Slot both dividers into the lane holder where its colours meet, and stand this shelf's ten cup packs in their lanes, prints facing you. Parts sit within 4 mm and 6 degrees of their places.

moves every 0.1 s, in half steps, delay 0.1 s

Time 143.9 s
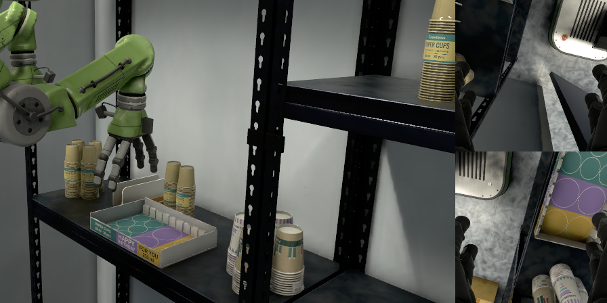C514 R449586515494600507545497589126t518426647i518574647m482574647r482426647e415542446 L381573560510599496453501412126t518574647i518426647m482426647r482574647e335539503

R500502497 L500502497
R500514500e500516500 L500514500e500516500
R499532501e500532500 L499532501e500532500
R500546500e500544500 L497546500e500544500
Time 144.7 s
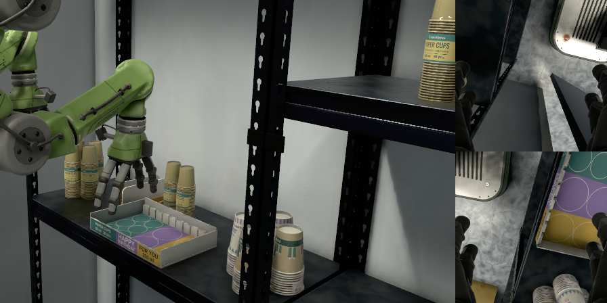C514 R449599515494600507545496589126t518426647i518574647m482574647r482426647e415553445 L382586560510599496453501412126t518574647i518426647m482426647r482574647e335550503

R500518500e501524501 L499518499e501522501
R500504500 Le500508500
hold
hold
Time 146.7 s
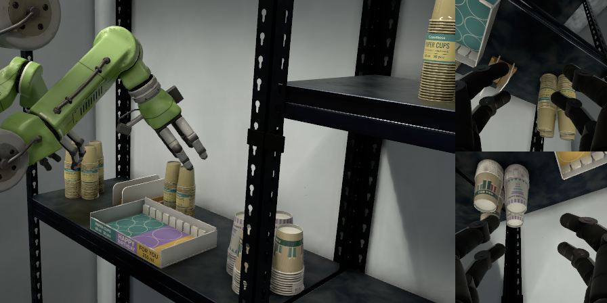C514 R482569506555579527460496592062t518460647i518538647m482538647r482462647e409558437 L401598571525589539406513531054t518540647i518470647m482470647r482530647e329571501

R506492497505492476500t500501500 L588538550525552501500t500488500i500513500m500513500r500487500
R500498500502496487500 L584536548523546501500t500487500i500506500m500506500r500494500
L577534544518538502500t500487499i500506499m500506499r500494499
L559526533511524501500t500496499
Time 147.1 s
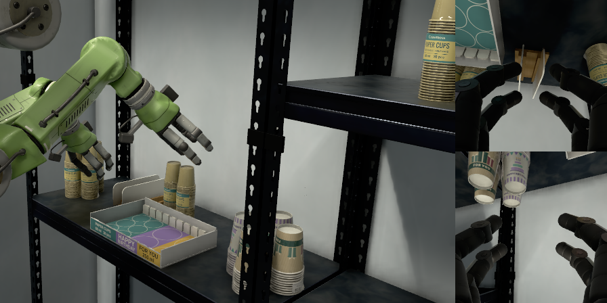C514 R484567506564569533454500589060t518462647i518537647m482537647r482463647e405562431 L420606581538582542424503564026t518524647i518482647m482482647r482518647e337576508

L539518522t500492497i500517494m500517494r500483494
L518508511t500498500i500501500m500501500r500499500
Lt500497501
Lt500498502
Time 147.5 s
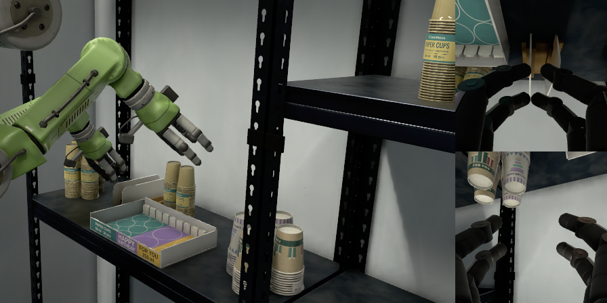C514 R484568506564569533454500589060t518462647i518538647m482538647r482462647e405562431 L427609585541581542428500570011t518517646i518490645m482490645r482510645e343578513

Lt500492497i500512495m500512495r500488495
Lt500499500i500499500m500499500r500501500
hold
L503502503503500497500
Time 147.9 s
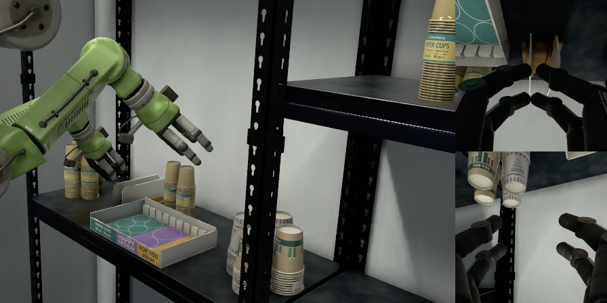C514 R484568506564569533454500589060t518462647i518538647m482538647r482462647e405562431 L427609585541581542428500570007t518513646i518491645m482490645r482510645e343578513

L511506512507500493500
L522512521513500488500
L528520528518500484500
L528526528518500484500
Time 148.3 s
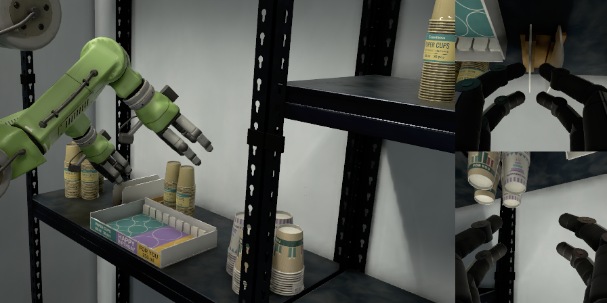C514 R484568506564569533454500589060t518462647i518538647m482538647r482462647e405562431 L431611590547574549428500570014t518515647i518486646m482486646r482514646e343579512

L523534522513500488500
L515540514509500492500
L505544506
L501540501
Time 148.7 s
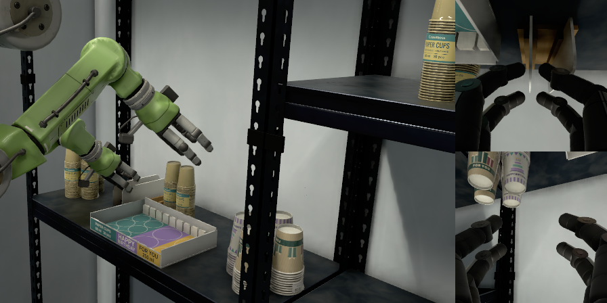C514 R484568506564569533454500589060t518462647i518538647m482538647r482462647e405562431 L435618594551567553428499570014t518515647i518486646m482486646r482514646e343581513

L500532500
L500518500
hold
hold
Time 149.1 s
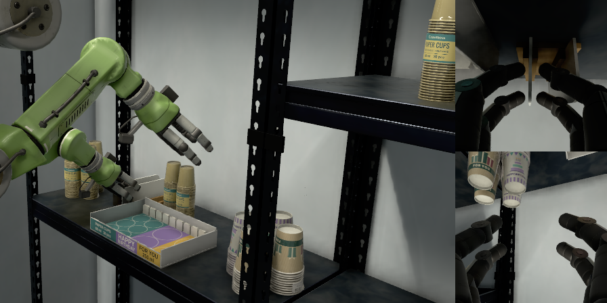C514 R484568506564569533454500589060t518462647i518538647m482538647r482462647e405562431 L435624594551567553428499570014t518515647i518486646m482486646r482514646e343582513

Lt500497500i500501501m500501501r500499501
Lt500495500i500504501m500504501r500496501
L499500499t500495500
Lt500495500i500506500m500506500r500494500
Lt500495500i500506500m500506500r500494500
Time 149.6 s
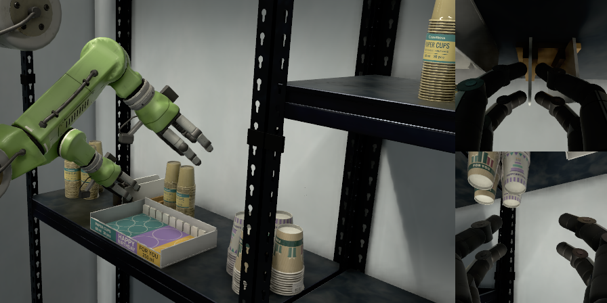C514 R484568506564569533454500589060t518462647i518538647m482538647r482462647e405562431 L435624594551567553428499570007t518511647i518488647m482488647r482512647e343582512

Lt500495500i500506500m500506500r500494500
Lt500496498i500507497m500507497r500493497
Lt500488493i500519489m500519489r500481489
Lt500481488i500529481m500529481r500471481
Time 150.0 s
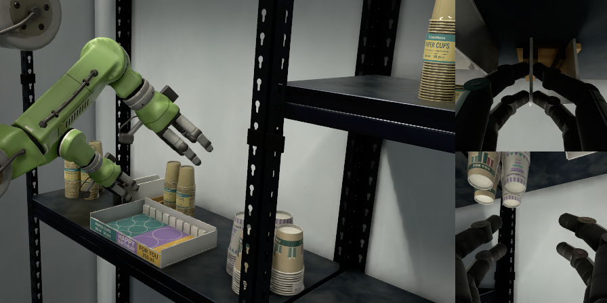C514 R484568506564569533454500589060t518462647i518538647m482538647r482462647e405562431 L435624594551567553428499570000t518507647i518492648m482492648r482508648e343582512

Lt500479487i500530480m500530480r500470480
Lt500480488i500529481m500529481r500471481
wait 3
L497496500
hold
hold
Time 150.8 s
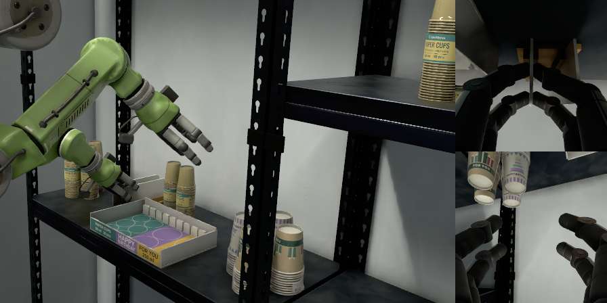C514 R484568506564569533454500589060t518462647i518538647m482538647r482462647e405562431 L435624594551567553428499570000t518506646i518493646m482494646r482506646e343582512

hold
L499482499
L497464494
L493458474
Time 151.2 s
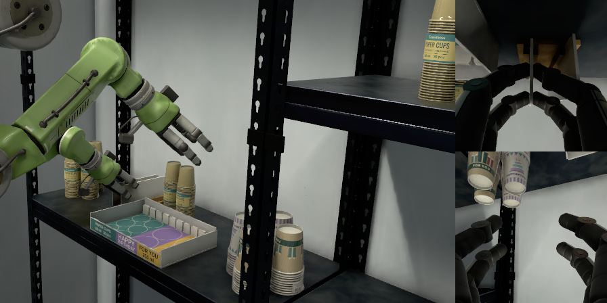C514 R484568506564569533454500589060t518462647i518538647m482538647r482462647e405562431 L435621593551567553428500570000t518506645i518493646m482494646r482506646e342582512

L486460451
L481460428
L482458411
L488462400
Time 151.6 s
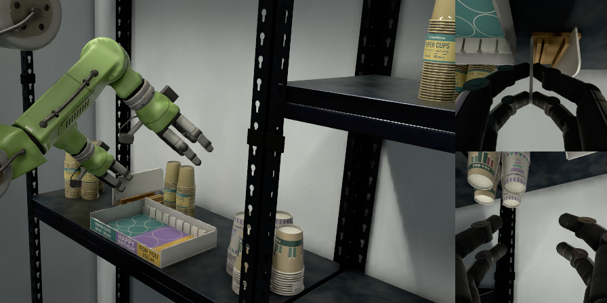C514 R484568506564569533454500589060t518462647i518538647m482538647r482462647e405562431 L432613582551567553428499570000t518506646i518493646m482494646r482506646e337581508

L495468396
L505476395
L517484396
L528494397
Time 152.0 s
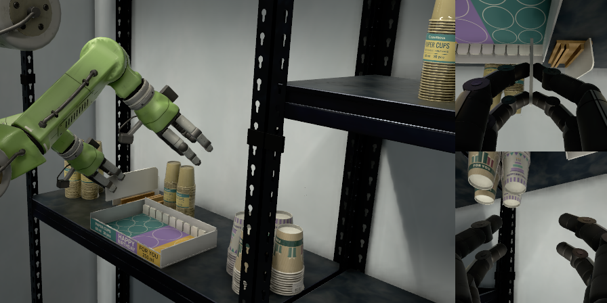C514 R484568506564569533454500589060t518462647i518538647m482538647r482462647e405562431 L432607560551567554428499569000t518506645i518493646m482494646r482506646e327579506

L539502400
L553512406
L563518414
L568520426
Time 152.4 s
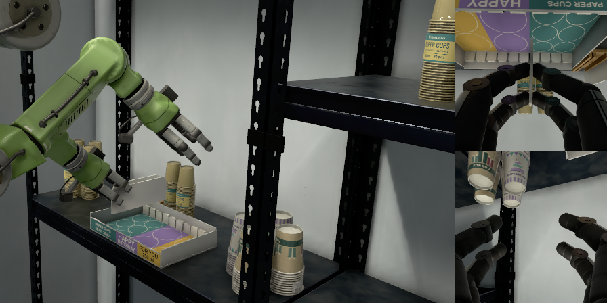C514 R484568506564569533454500589060t518462647i518538647m482538647r482462647e405562431 L443608537551567554428499569000t518506645i518493646m482494646r482506646e336580511

L568518438
L553514457
L535510474
L515506487
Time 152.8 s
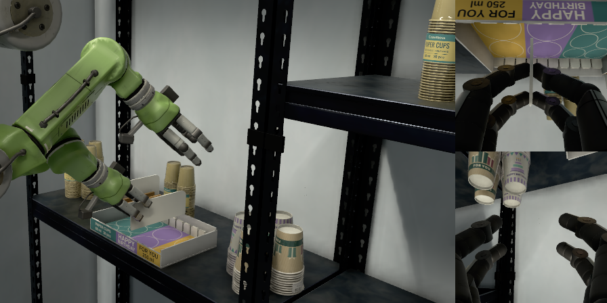C514 R484568506564569533454500589060t518462647i518538647m482538647r482462647e405562431 L454612528551567554428499569000t518506645i518493646m482494646r482506646e346580509

hold
L497498500
L499498501
hold
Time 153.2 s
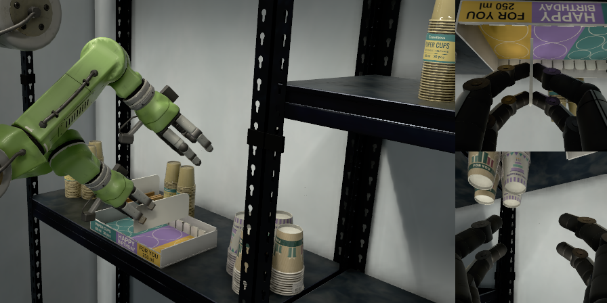C514 R484568506564569533454500589060t518462647i518538647m482538647r482462647e405562431 L455612527551567554428499570000t518506645i518493646m482494646r482506646e349580509

hold
hold
L499500501
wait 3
L504508504499500499500
L509518510497500497500
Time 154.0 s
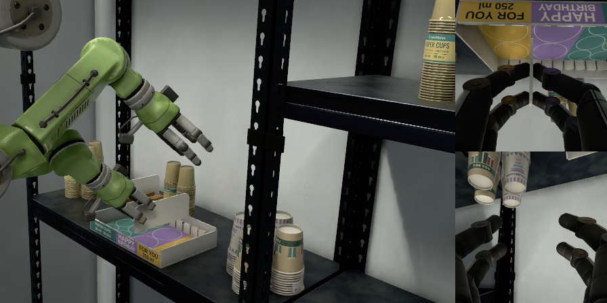C514 R484568506564569533454500589060t518462647i518538647m482538647r482462647e405562431 L455612527551567553428500570000t518506645i518493646m482494646r482506646e349581509

L509520513
L507516510
L504514504
L500514500
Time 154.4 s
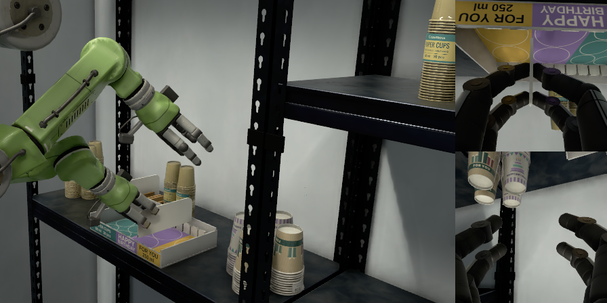C514 R484568506564569533454500589060t518462647i518538647m482538647r482462647e405562431 L457616529552567553428501570000t518506645i518493646m482494646r482506646e349581509

L497514500
L497516500
L499520501
L500526500
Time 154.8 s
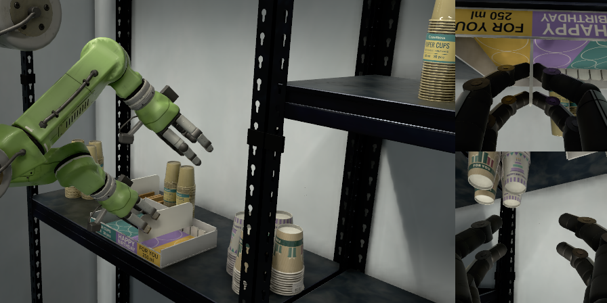C514 R484568506564569533454500589060t518462647i518538647m482538647r482462647e405562431 L458620529552567553428501570000t518506645i518493646m482494646r482506646e349582509

L499526499
L497522500
L497512500
hold
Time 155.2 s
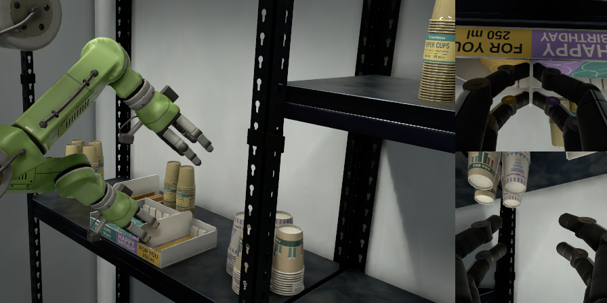C514 R484568506564569533454500589060t518462647i518538647m482538647r482462647e405562431 L458625529552567553428501570000t518506645i518493646m482494646r482506646e349582509

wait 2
Lt500490495i500516492m500516492r500484492
Lt500501500i500501500m500501500r500499500
Li500499500m500499500r500501500
Lt500501500i500499500m500499500r500501500
Lt500501499i500499499m500499499r500501499
L500500500t500502499i500498499m500498499r500502499
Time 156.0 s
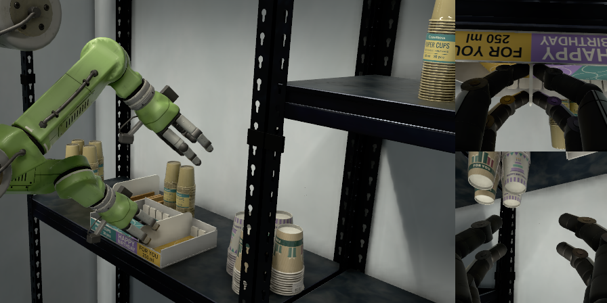C514 R484568506564569533454500589060t518462647i518538647m482538647r482462647e405562431 L457626529552567553428501570001t518508646i518491647m482491647r482509647e349582509

Lt500504500i500496500m500496500r500504500
Lt500502500i500497500m500497500r500503500
Lt500502501i500497500m500497500r500503500
Lt500502501m500498500r500502500
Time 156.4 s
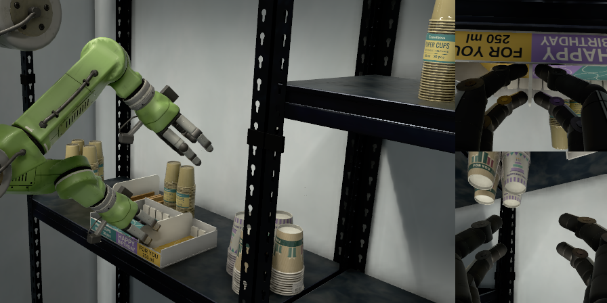C514 R484568506564569533454500589060t518462647i518538647m482538647r482462647e405562431 L458626529552567553428501570008t518511645i518488646m482488646r482512646e349582509

hold
hold
Lt500501500
hold
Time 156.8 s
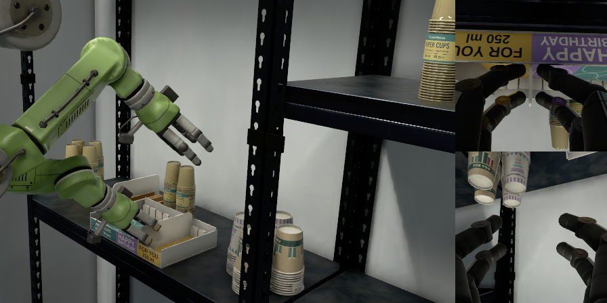C514 R484568506564569533454500589060t518462647i518538647m482538647r482462647e405562431 L458626529552567553428501570011t518513646i518486646m482487646r482513646e349582509

hold
L499480501
L499460501
L499448501
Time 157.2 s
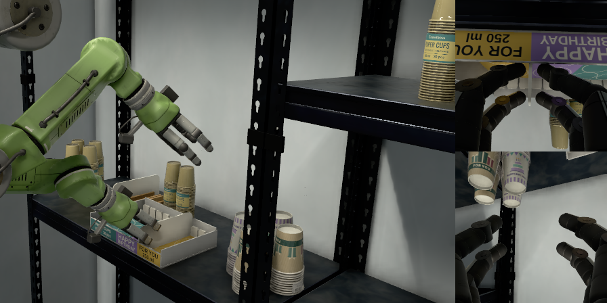C514 R484568506564569533454500589060t518462647i518538647m482538647r482462647e405562431 L458624529552567553428501570012t518514646i518486646m482486646r482513646e349582509

L497446508t500503500i500497500m500497500r500503500
L491446529499500501500
L487450555497500503500
L477460580496500504500
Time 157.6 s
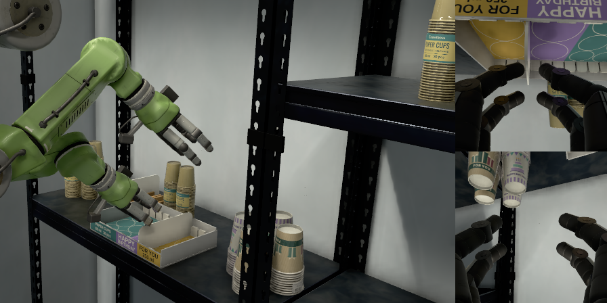C514 R484568506564569533454500589060t518462647i518538647m482538647r482462647e405562431 L457613532552568552428501570016t518516646i518484646m482485646r482515646e349581509

L468468593495500507500
L462478599494500508500
L461486600495500507500
L458494600495498507500
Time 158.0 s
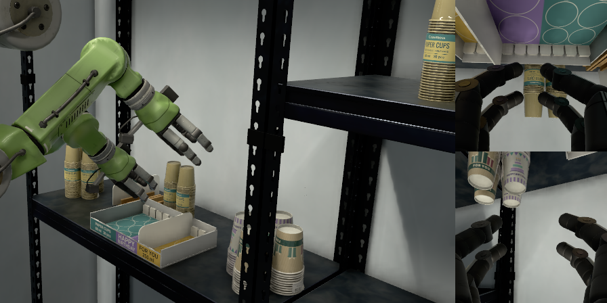C514 R484568506564569533454500589060t518462647i518538647m482538647r482462647e405562431 L451606551549572549429501570017t518517646i518483646m482484646r482516646e346580511

L457496598495498507500
L455500597495500507500
L455504597497500506500
L457506598497498506500e515492519
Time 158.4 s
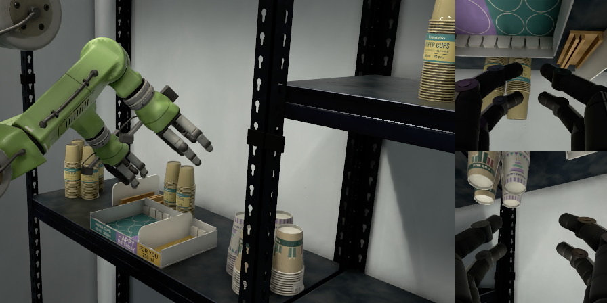C514 R484568506564569533454500589060t518462647i518538647m482538647r482462647e405562431 L442606572546577545429501570017t518517646i518483646m482484646r482516646e346579513

Re499498499 L455506597497498506500e516488523
L456506591497500506500
L462506583496500504500
L470504562
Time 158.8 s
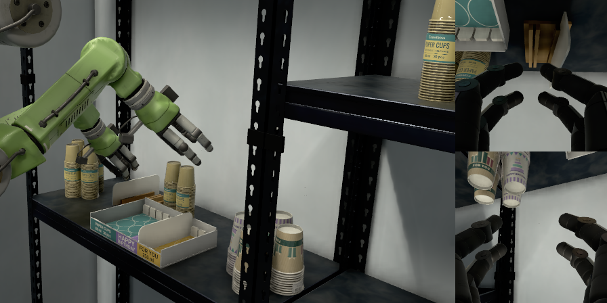C514 R484568506564569533454500589060t518462647i518538647m482538647r482462647e404561431 L432607593543580543429500570018t518517646i518483646m482484646r482516646e349577518

L480502540500498503500
L489500518
hold
L499498499
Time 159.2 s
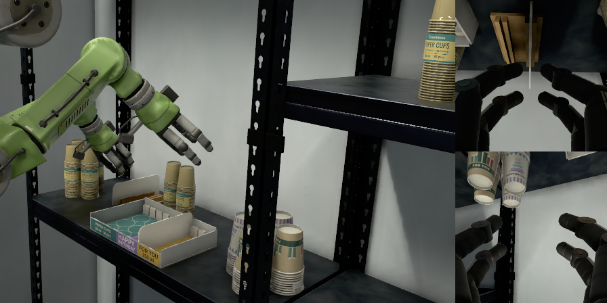C514 R484568506564569533454500589060t518462647i518538647m482538647r482462647e404561431 L428608603541581542429500570018t518517646i518483646m482484646r482516646e351577522

hold
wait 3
L500498497
hold
L499498499
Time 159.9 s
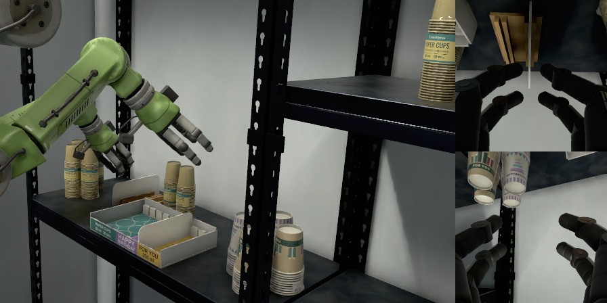C514 R484568506564569533454500589060t518462647i518538647m482538647r482462647e404561431 L428608603541581542429500570018t518517646i518483646m482484646r482516646e351577522

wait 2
L508504509
L520512519
L532520530
L538524536
